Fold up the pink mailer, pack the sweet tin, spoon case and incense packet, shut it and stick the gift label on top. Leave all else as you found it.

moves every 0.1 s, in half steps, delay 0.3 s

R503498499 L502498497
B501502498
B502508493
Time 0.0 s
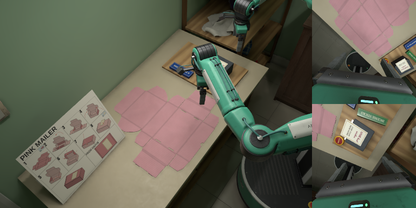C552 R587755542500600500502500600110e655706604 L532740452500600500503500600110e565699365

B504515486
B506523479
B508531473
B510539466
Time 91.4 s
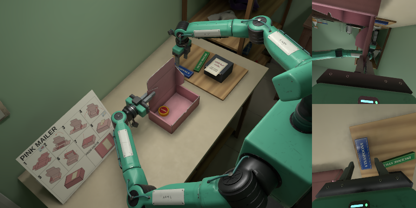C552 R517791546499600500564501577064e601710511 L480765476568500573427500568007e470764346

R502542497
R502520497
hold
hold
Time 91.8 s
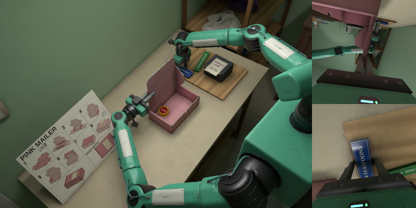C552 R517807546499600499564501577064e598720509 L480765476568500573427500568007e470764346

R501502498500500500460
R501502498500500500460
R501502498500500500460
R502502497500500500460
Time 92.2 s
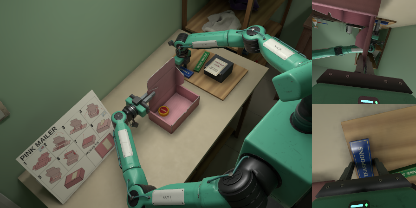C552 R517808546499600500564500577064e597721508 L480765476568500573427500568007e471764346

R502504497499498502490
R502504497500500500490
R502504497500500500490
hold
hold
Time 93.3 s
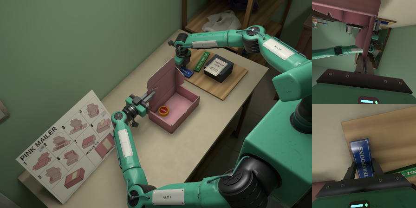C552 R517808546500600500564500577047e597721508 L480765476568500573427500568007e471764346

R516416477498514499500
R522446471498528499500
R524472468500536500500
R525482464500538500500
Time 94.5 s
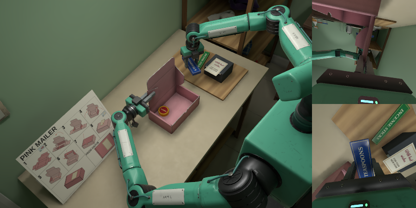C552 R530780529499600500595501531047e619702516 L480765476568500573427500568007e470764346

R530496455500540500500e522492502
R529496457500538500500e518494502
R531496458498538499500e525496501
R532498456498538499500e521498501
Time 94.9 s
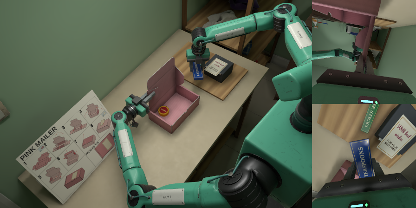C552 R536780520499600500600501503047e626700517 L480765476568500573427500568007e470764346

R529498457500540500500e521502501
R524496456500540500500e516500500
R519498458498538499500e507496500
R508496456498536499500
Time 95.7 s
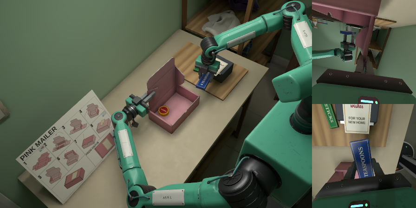C552 R545780502500600500586500450047e634698517 L480765476568500573427500568007e470765346

R408496432499508502500
R407498434499508502500e395502476
R409506435500508500500
R414520441500508500500
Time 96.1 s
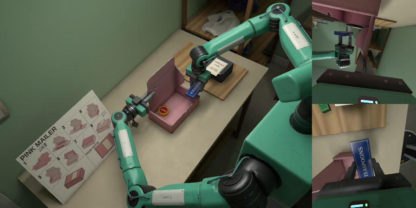C552 R531779488500600500580500440047e618699516 L480765476568500573427500568007e470765346

R437552457
R461584476501502503500
R482606491
R494606499
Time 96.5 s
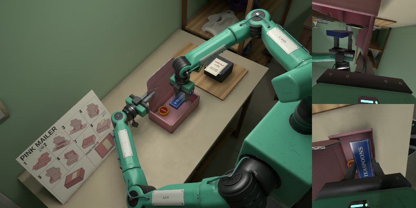C552 R512783475500600500576499436047e596701510 L480765476568500573427500568007e470765346

R501586503
R502562504
R503530502
R502510501
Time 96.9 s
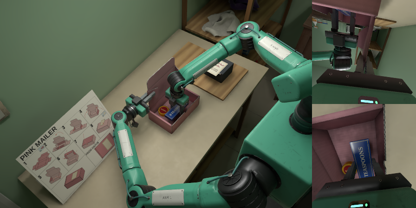C552 R508804473500600500576500435047e588713506 L480765476568500573427500568007e470765346

hold
hold
R503500499499500502512
hold
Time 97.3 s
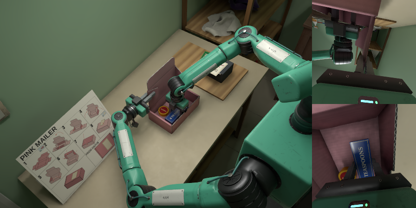C552 R508810473500600500576500435047e587718504 L480765476568500573427500568007e470765346

hold
hold
R501476498
R505434496e503460507
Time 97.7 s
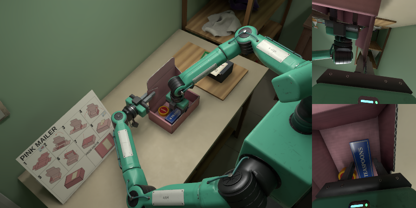C552 R508810473499600500576500435059e587718504 L480765476568500573427500568007e470765346

R507402497
R511390497
R524402503
R544412515501498498500
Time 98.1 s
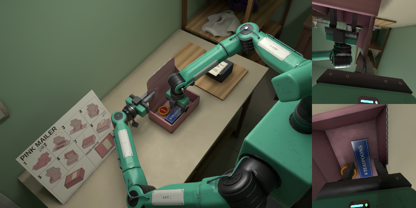C552 R508801473499600500576501435059e588714505 L480765476568500573427500568007e470764346

R567438529501496498500
R584466539498494499500
R592488549498494499500
R592498556500494500500e596492523
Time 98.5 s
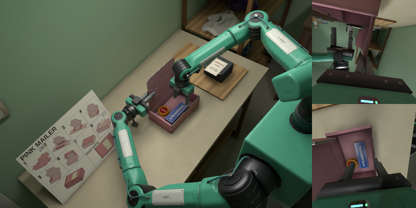C552 R515782475499600500577501436059e595702509 L480765476568500573427500568007e470764346

R587500560500494500500e593492517
R583500567501494498500e595496514
R572500574501494498500e580502507
R559498583501494498500e571500503
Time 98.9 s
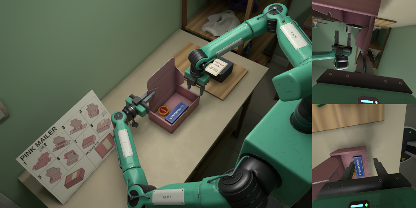C552 R533779486499600500579501439059e615699515 L480765476568500573427500568007e471764346

R544496593500494500500e554504500
R522492598500494500500e533500499
R507494603e507502500
R500492603501496498500
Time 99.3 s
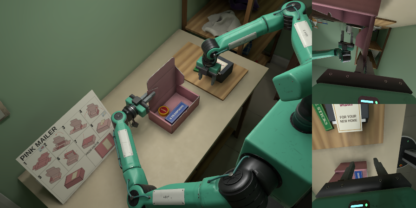C552 R547779502499600500582501443059e634698517 L480765476568500573427500568007e471764346

R497492604501494498500
R498492602502494501500
R498492602502494501500
R497492601502494501500
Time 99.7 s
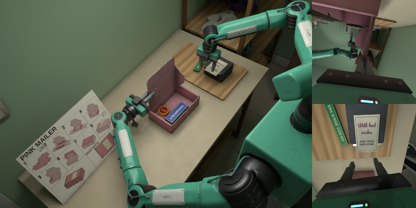C552 R549778524500600499584500446059e639698517 L480765476568500573427500568007e471764346

R496494603502494501500
R497496601503494499500
R498518583
R498558550502498501500
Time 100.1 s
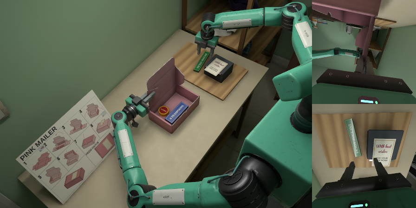C552 R548777546499600499587500450059e635700517 L480765476568500573427500568007e471764346

R500568523
R500538504
hold
hold
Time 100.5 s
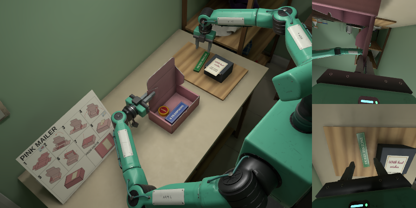C552 R548785562499600499588500452059e628704517 L480765476568500573427500568007e471764346

hold
hold
R501532498499500497500e476512497
R500564496
R499580495501500498500
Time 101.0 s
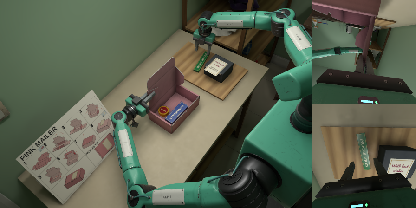C552 R548787562499600500588501452059e626707517 L480765476568500573427500568007e471764346

R500576496
R502562497
R501540498
R501520498
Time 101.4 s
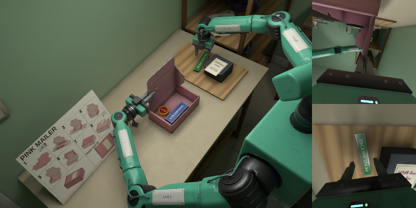C552 R548798562500600500588499452059e623711516 L480765476568500573427500568007e471764346

hold
hold
R499502497500500500460
R499502497500500500460
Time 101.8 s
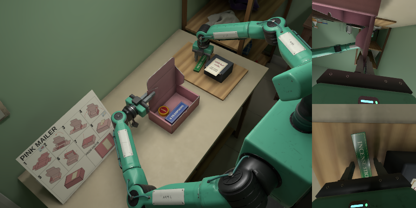C552 R548808562500600500588500452059e620717515 L480765476568500573427500568007e471764346

R501502498500500500460
R501502498500500500490
R501502498500500500490
R501502498500500500490
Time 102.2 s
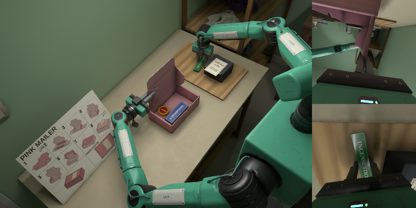C552 R548808562501600500588499452033e620717515 L480765476568500573427500568007e471764346

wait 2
R501456498
R500412496
R500384493
R501390479500502500500
R501410452500504500500
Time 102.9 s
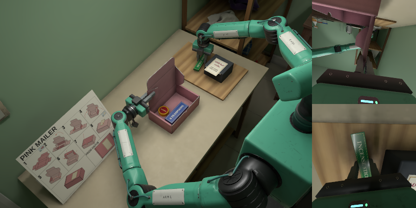C552 R548806562501600500588499452032e621715516 L480765476568500573427500568007e471764346

R501438421500508500500e534460502 Le500498504
R504468402498510499500e532474501
R503486392498510499500e526482500
R503496387498510499500
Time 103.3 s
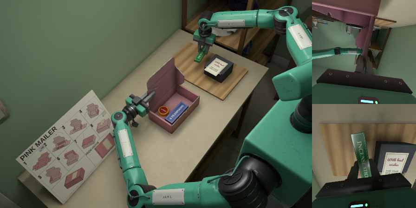C552 R548783555500600501587500451032e629704517 L480765476568500573427500568007e471764346

R502496389500510500500
R504496390500510500500
R503498387498508499500
R499498387498510499500
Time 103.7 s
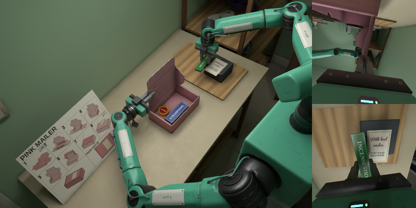C552 R549780533501600501583500444032e636699517 L480765476568500573427500568007e470765346

R491498389497510501500
R470498395497508501500e455496501
R450498406e428494498
R428498418500502500500
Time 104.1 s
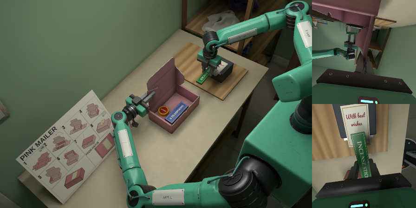C552 R549779510501600501579500438032e638699517 L480765476568500573427500568007e470765346

R417498428
R411498434
R410500436500502500500
R410502436
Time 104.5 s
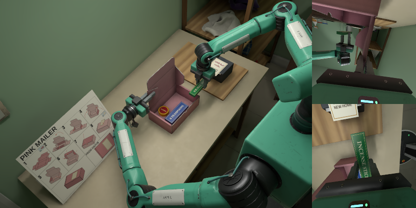C552 R537779491501600500577499436032e625698517 L480765476568500573427500568007e470764346

R414510438e399512466
R430538453e417524468
R448570466e435542472 Le501500503
R473596483e457558478
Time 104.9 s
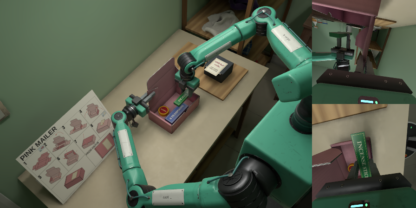C552 R518780478501600500576499435032e603700512 L480765476568500573427500568007e470764346

R489600498
R500584504
R501556503
R502528501
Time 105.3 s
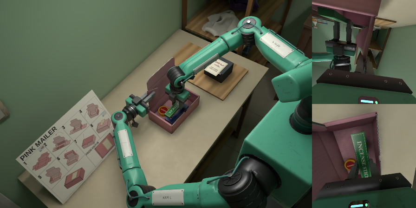C552 R508796472501600500576499435032e588707506 L480765476568500573427500568007e470764346

R503508499
hold
hold
hold
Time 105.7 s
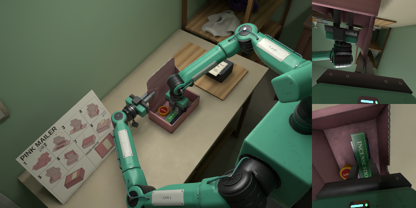C552 R508806473501600500576499435032e587715505 L480765476568500573427500568007e470765346

hold
hold
R503498499
hold
hold
hold
R503500499500500500512
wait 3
R503476499
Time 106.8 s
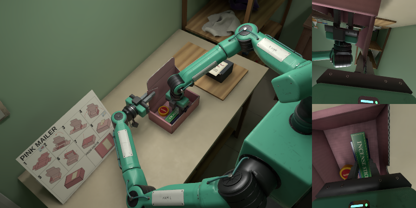C552 R508806473501600500576499435035e587715505 L480765476568500573427500568007e470765346

R505432496
R507398493
R506388490
R503390488500500500460
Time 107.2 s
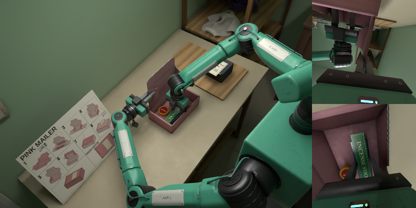C552 R508805473501600500576499435044e587714505 L480765476568500573427500568007e470765346

R495388485500500500460
R492390483500500500464e493444493 L506500494505500508500
R489392479e490440489 L517502484515500518500
R487392478 L525504478521500527500
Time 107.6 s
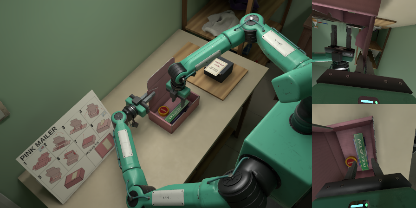C552 R509783471500600500576500435035e590702507 L480765476568500573427500568007e470765346

R487392478 L528506477523500531500
R487394478 L528510477523500531500
R489394479 L527512479523500531500
R486420480 L527514479523500531500
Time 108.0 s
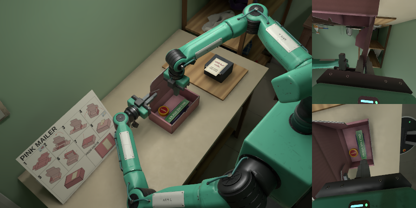C552 R507763468500600500576500435000e589690506 L482765474568500573427489568007e471767343

R482466475 L527516479523500531500
R481516474 L526518481523502531500
R484546476 L523520481523502531500
R493564481 L522520483522500530500
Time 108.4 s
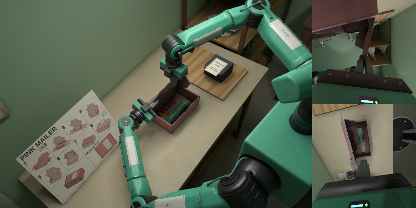C552 R504741464500600501576500435000e587680502 L487767469568502574432463563007e473771338

R501574491 L518518485518500525500e508510486
R516572486e495532504 L512514491511500516500e504504493
R536560473e505522508
R540556468
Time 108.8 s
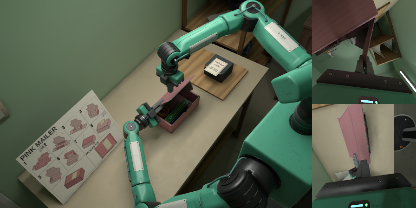C552 R500747458501600500576500435000e582684500 L492771465567503574444436553007e477775333

R528562477502500504500 L503500499499500502500
R513562489508500510500
R503548499516500519500
R497532505520500524500
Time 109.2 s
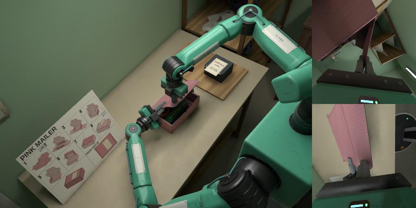C552 R504759455500600501576500435000e582689501 L494773464567504574449429549007e478776332

R495524509524500526500
R494526510524500526500 L503496499499500497500
R494526510523500528500 L505500499502500501500
R495528509523500528500 L508504495506500506500
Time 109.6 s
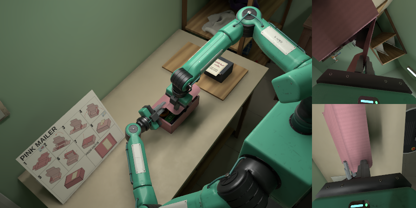C552 R506770453488599511575516436000e583691502 L494774464567505574451428549007e478776332

R496530507524502526500 L510506495506500509500
R496530507524502526500e482518491 L511510493510502511500
R498530508524500526500 L512514491512502515500
R500530504521500522500 L515518491516500517500
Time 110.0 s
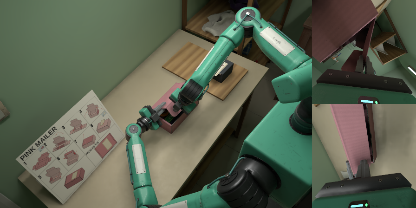C552 R505775454468591527570541441000e582692502 L494774463566505575452426547007e478776331

R502528504516502517500 L516522489518500520500
R504528500508502510500 L516524489519502523500
R507526497 L516526489520502524500
R507518497 L513522489515502521500
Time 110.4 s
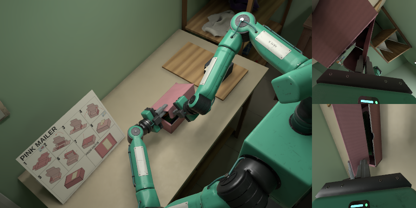C552 R504781454453578540560562450000e578697500 L496777462566505575461417540007e481779330

hold
L508506495
hold
hold
